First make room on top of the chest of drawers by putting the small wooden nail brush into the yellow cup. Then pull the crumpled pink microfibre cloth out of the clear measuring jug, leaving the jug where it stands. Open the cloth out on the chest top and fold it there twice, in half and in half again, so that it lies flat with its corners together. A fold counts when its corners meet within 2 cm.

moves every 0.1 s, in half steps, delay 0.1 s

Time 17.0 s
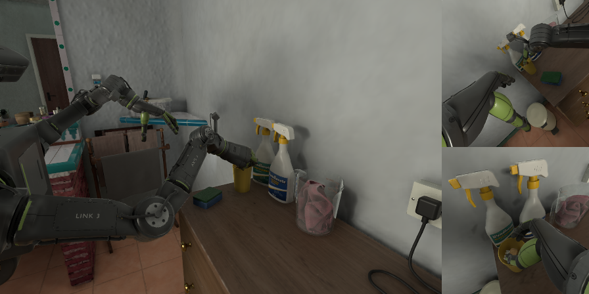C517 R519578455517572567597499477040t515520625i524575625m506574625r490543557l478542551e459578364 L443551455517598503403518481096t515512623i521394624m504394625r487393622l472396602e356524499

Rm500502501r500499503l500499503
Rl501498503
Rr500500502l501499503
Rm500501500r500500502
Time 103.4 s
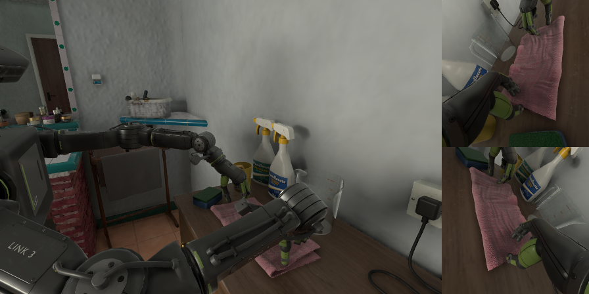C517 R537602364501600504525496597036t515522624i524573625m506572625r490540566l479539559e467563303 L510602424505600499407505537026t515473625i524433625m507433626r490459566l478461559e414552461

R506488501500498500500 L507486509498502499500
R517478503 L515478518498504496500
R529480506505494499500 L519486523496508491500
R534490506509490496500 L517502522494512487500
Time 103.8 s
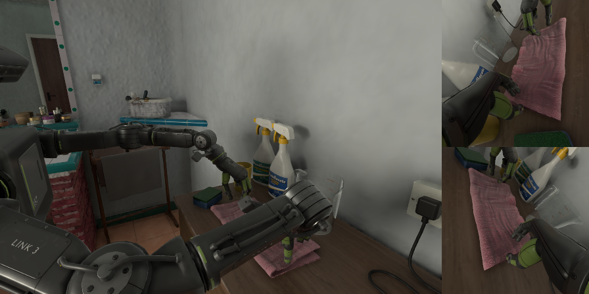C517 R539600364501600504524496597036t515522624i524573625m506572625r490540566l479539559e468562306 L512599426506600498408507539026t515473625i524433625m507433626r490459566l478461559e414552459

R529500506511488497500 L510514518494508490500
R519508504508490498500 L503518506
R508514502504494498500 L500510496
R499514502 L501500487
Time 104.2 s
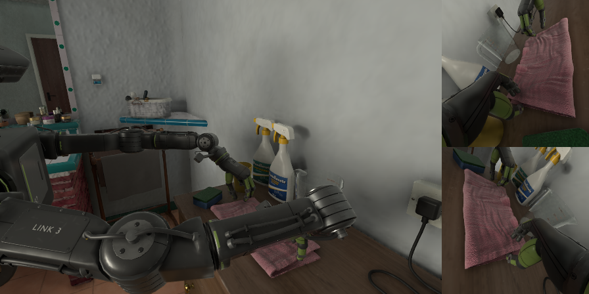C517 R546600365502599512516488598036t515522624i524573625m506572625r490540566l479539559e471558320 L515602429512599494411514543026t515473625i524433625m507433626r490459566l478461559e414557459

R492510505 L501496482
R488502512i500499500 L501498482t500498500i500501500m500502500
R487496513 L502498489t501494499i500503500m499504499r500500499l501500499
R487496511 Lt500498500i500501500m500501500r500501500l501500500
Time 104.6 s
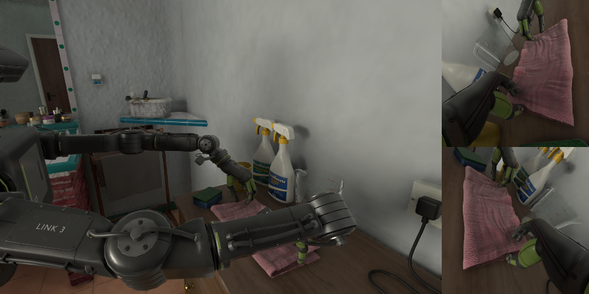C517 R545602367502599512516488598036t515522624i524572625m506572625r490540566l479539559e471560319 L516602426512599494411514543025t515473625i524433625m507433626r490459566l478461559e415557456

R490498508 L497498498t500495499i500502499m500503499
Lt500493499i499503499m500503499r500500497l500500498
L496498500t501495499
Lt501496499m500502499l500500497
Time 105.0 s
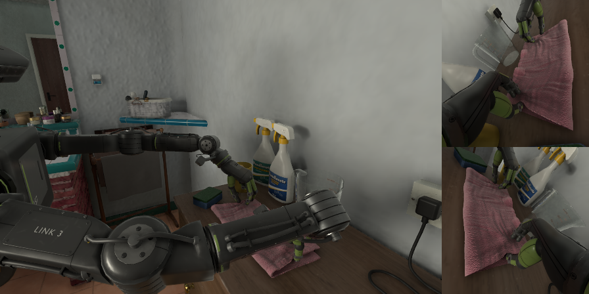C517 R544602368502599512516488598036t515521624i523572625m506572625r490540566l479539559e471561318 L517602425512599494411514543014t515466624i523437625m506438625r490460564l479461558e416557455

Rt500507499i500497499m500497499r500500499 Lt501491497i500505499m500505498r500500497l501500498
Rt500503500i500498500m500497500r500499500 Lt501489496i500506498m500506498l501499498
Rt501509499i500496500m500496499r500500499 Li500505499r500500497l501499498
Rt500499500i500501500m500501500r500500501 Lt500498500i500502500m500502500r500500497l500500498
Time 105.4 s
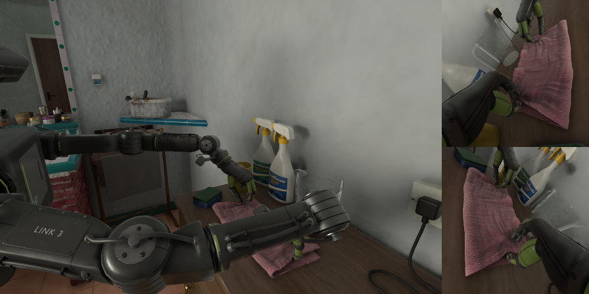C517 R544602368502599512516488598030t515525624i523570625m506570625r490540566l479539559e471561318 L517602425512599494411514543001t516458621i523441624m506442623r490460561l479461556e416557455

Ri501500500m500500501 Lt499502502i500500501m500499501l500500498
Ri500501500 L496496500t500501501i500501500m500500501r499499498l500499498
Rt501508499i499495500m500496499r500500499 Lt500495498i499503499m500503499
Rt502520495i499490498m500491496r500500497l500501498 L497498498t500496499l500499499
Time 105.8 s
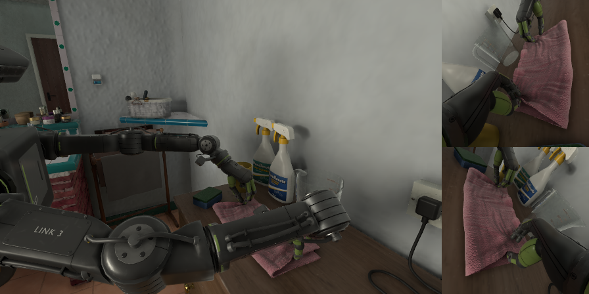C517 R544602368502599512516488598030t515525624i524569625m506570626r490540566l479539559e471561318 L517602425512599494411514543000t516457621i523443624m506443623r490460558l479460553e416557456

Rt500503500i500498500m500497499r500500499l501500500 Lt500499500i500501500m500501500r500499499l500499499
Rt500508498i500496499m500493499r500500498l500500499 Lt500503501i501500501
Rt500507498i499495499m500493499r500500497l500500498 Lt500504501i501499501m500499501r500499499
Rl501500497 Lt500502501i500500501r500499500
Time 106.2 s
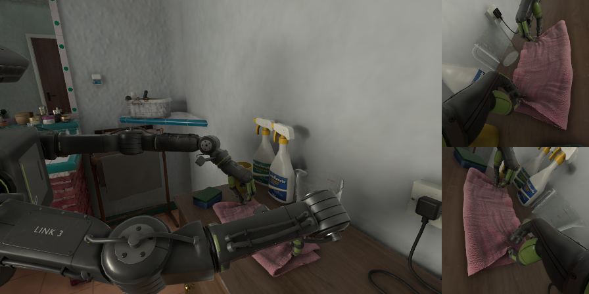C517 R544602368502599512516488598014t516535622i523564625m506564624r490540565l479539558e471561318 L517602425512599494411514543000t516456621i523444624m506445623r490458557l478459552e416557455

Rm500496499r500500497l501501497 Lt500495498i499503499m500503499r500500501l500500501
R495496501t500503500i500497500m500497500r500500497 Lt501486495i499507497m499507497r500500501
Rl500500498 L496498500t503480490i498511495m499510495
R495498501r500501497l500500498 Lt503481491r500499499l500500499
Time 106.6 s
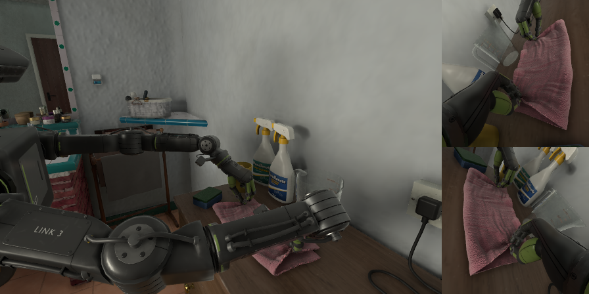C517 R544602368502599512516488598000t516543620i522558624m506557623r490540561l479540555e471561318 L517602425512599494411514543000t516454621i523446624m506447623r490458558l478458552e416557455

Rt500500501l500500498 Li498510496m500508496
Rt500497501i500499500m500500501r500501498l500501498 Li498511496
Rt500498501r499501499 Lt503484491m499508496r500500499
Rt500500501i500499500m500499501r499501499l500501499 Lt502483491i498512495
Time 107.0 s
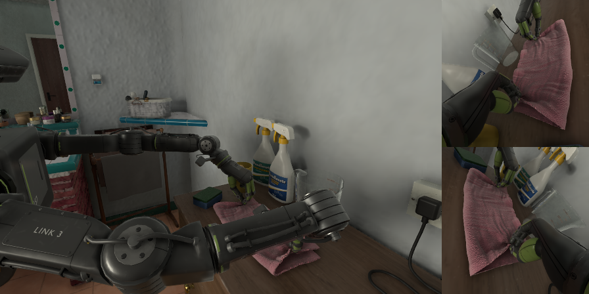C517 R544602368502599512516488598000t516543622i523557624m506555623r490541558l479540552e471561318 L517602425512599494411514543000t516451620i523445624m507449622r490457557l478458551e416557455

Rt500503499i500498499m500498499r500501499 Lm499508496
Rt501512495i499493498m499494497r500501500 Li497512495m500508496
Rt502519491i499489496m499491495r500501500
R495496501t502519491i499490496m499491496
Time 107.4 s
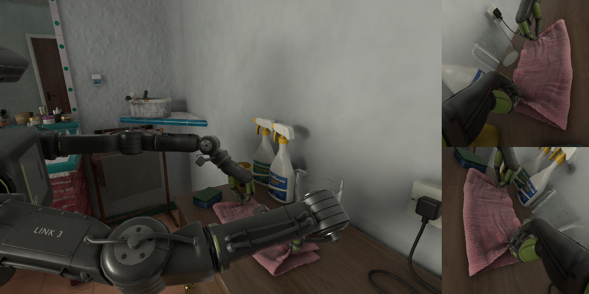C517 R544602368502599512516488598000t516544621i523555623m506553623r490542557l478541552e471561318 L517602425512599494411514543000t516450620i524445624m506450622r490457556l478458551e416557455

Ri498490496r500501499
R495498501t503516492m500493497l500501499 Li498513494
Ri497489496m500492497
Ri498488495m500492496
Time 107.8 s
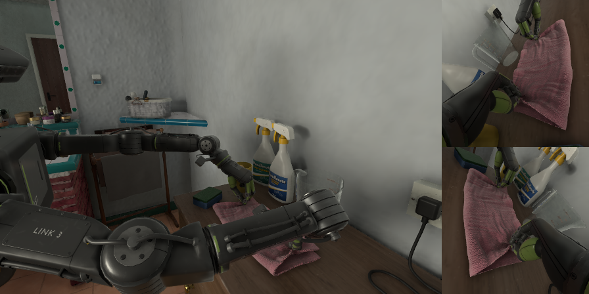C517 R544602369502599512516488598000t516549620i522555624m505550622r490543556l478542551e471561317 L517602425512599494411514543000t516450620i523445624m506450622r490457556l478458551e416557455

Rt503516492 Li497513495
Rt503517491i498487495m500492496
hold
Lm499508496
Rt503517491
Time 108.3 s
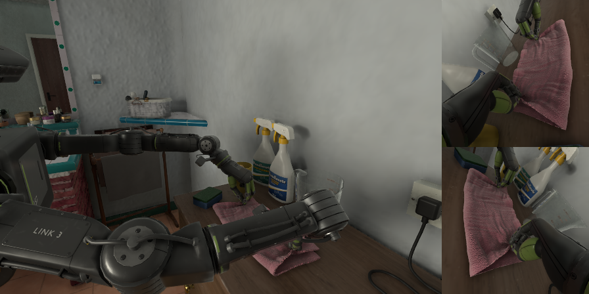C517 R544602369502599512516488598000t516549620i523554624m505549622r490543556l478542551e471561317 L517602425512599494411514543000t516450620i523445625m505451622r490457556l478458551e416557455

Lt503483491m500508496
R494496499m500492496
hold
Rt503518491 Li498514494
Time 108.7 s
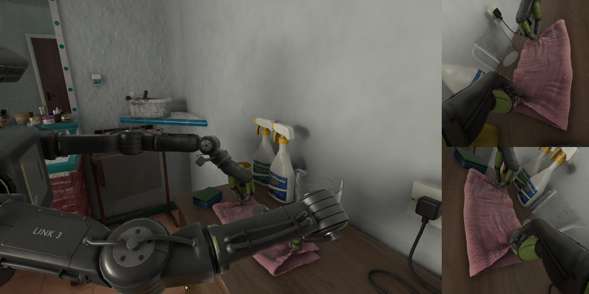C517 R544602368502599512516488598000t516549620i523554625m505548622r490543556l478542551e471561317 L517602425512599494411514543000t516450620i523445625m506452622r490457556l478458551e416557455

R495498501
hold
Ri497486494m500492495 Lt502483491
R496496500 L496496500i497513494
R495494492t502511495i498490496m501495497r500499502l500499501 L488494505t501490495i497509496m500504498r500500502l501500501
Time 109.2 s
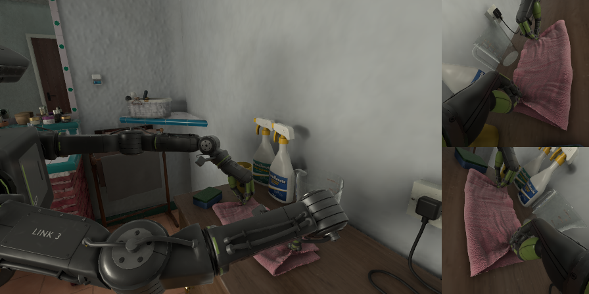C517 R544602368502599512516488598000t515550620i523554625m504548622r490543556l478542551e471562317 L517602425512599494411514543000t517450620i524446625m506452622r490457556l478458551e416557455

R495490485t501496501i500499499m502505501r500497504l501498505 L482490508t499504501i499501499m500496501r500501504l501503503
R493486484t500486504i501504501m502511504r500498508l501499506 L482484508t498514504i499496500m500490503r500501506l501502507
R490482489t499484504i501506500m501513503r500499505l501498507e499488486 L485480505t498517504i500494500m500488503r500501504
R491478492t498485504e498488487 L489478503l500500504
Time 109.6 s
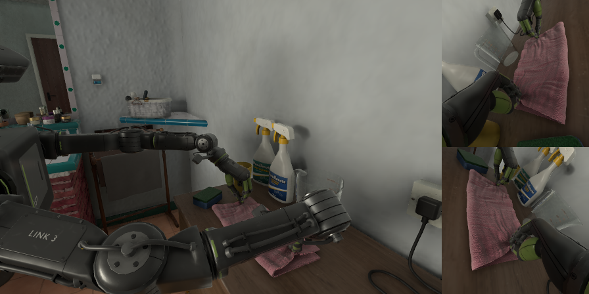C517 R543600365502599512516488598002t516540623i523558625m506556625r490541563l479540557e470561313 L514600426512599494411514543002t515460623i524442625m506443624r490459562l479461557e414556460

R491476492t499491501i500505500m500507501r500500502 L490478501t500510502i500494501m500493501r500500502
R490478494t500494500i500504500m500504500l500500501 L488478500l500500502e496486507
R492478493t500495500i500505500m500505500r500500502 L489478503t500506500i500495500m500495500r500500502e496482507
R491478495t500496500r500500502 L489478503r500500502
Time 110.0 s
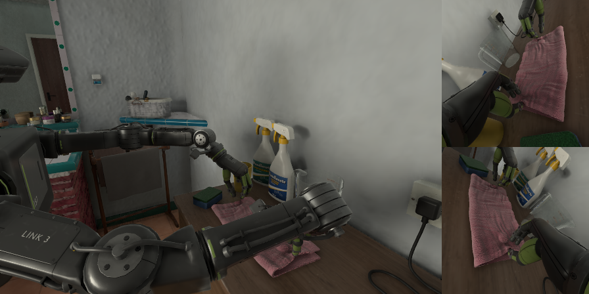C517 R542597364502599512516488598017t515531624i523563625m506563625r490541565l479539559e470560311 L512596426512599494411514543018t515469625i524437626m506437625r490459564l478461559e413554462

R492480493 L490480501
R493486496 L493488500r500501501
Lr500501501
hold
